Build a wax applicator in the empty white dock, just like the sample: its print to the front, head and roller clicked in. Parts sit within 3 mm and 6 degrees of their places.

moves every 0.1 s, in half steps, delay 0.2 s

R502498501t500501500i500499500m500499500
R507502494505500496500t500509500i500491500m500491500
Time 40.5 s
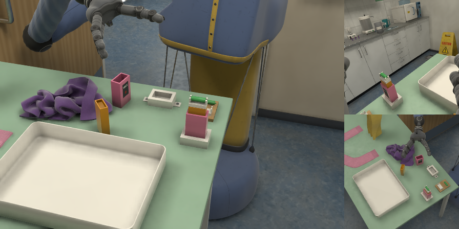C536 R472622515559512420420525445152t500408677i515590678m485590678e370689639

R512506482514502492500t500512500i500488500m500488500
R518514468527504486500t500511499i500489499m500489499
R525522456542506480500t500508499i500490499m500490499
R529526448555510475500t500507500i500489500m500489500
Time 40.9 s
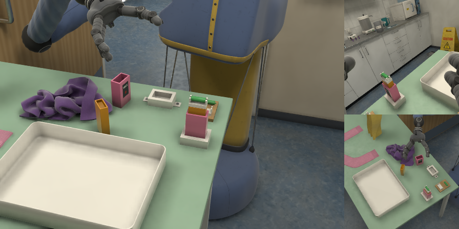C536 R474624513559515420421533448139t500419677i515579679m485579679e370688636

R528524449561516473500t500506500i500488500m500488500
R523518456565522472500t500506500i500488500m500488500
R520512466565528474500t500507500i500488500m500488500
R515506473564534474500t500508500i500488500m500488500
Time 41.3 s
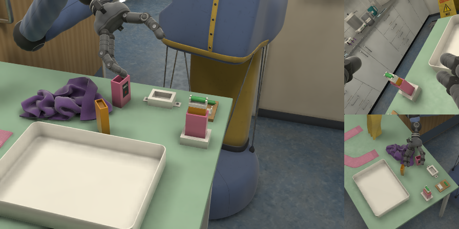C536 R479630501557535426429566476116t500427677i515566678m485566678e370676617

R511502480558536478500t500508500i500488500m500488500
R508498490555538481500t500509500i500488500m500488500e506398432
R505494496548540485500t500509500i500488500m500488500e492378456
R502492501542538488500t500510500i500495500m500495500e484366478
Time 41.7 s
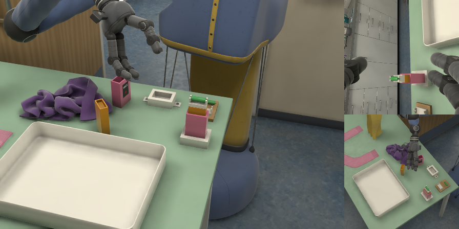C536 R481633496550554433442579520095t500435677i515553678m485553678e372657597

R500492506539538489500t500510500i500495500m500495500e483368490
R498492509537540490500t500510500e487372497
R497490511534542489500t500502500i500499500m500499500
R495490514532544489500t500509499i500491499m500491499e498372507
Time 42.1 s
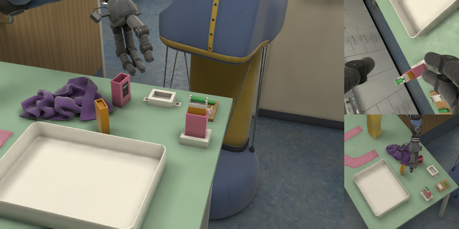C536 R481633496539570441463571560074t500447677i515544678m485544678e370629590

R495492518531548492500t500505500i500499500m500499500e505364509
R492488523531552492500t500505500e511370509
R491490529529556492500t500502500e518374512
R488490532527560493500e521374517
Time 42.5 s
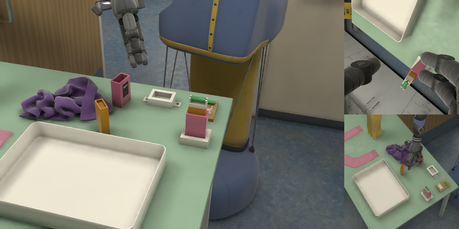C536 R479632500525583449498553585060t500456676i515538678m485538678e370600590

R488492539525566493500e528378517
R485494543521572494500e534380520
R482498548517576493500e537386523
R481502551515578494500e537398523
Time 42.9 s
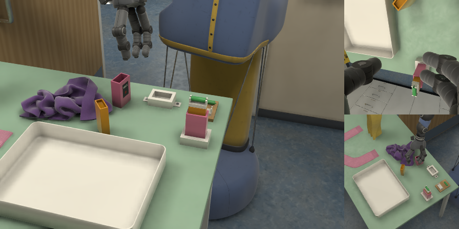C536 R475631508508590458543535583061t500458676i515541678m485541678e375572593

R481508553511578493500e539414521
R482516555505578495500e536428517
R482522557501578496500e539424522
R484528554498576494500e549408534
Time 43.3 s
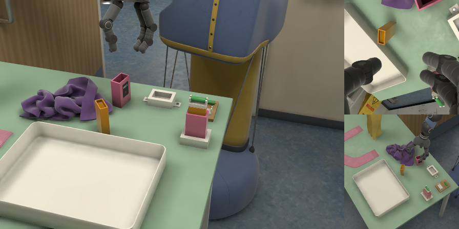C536 R470633519491594466585525546061t500458676i515541678m485541678e383549598

R486540554494574493500e558402538
R484554554490576492500e563406535
R485566550489570491500e554436516
R488574541491556490500e524488487
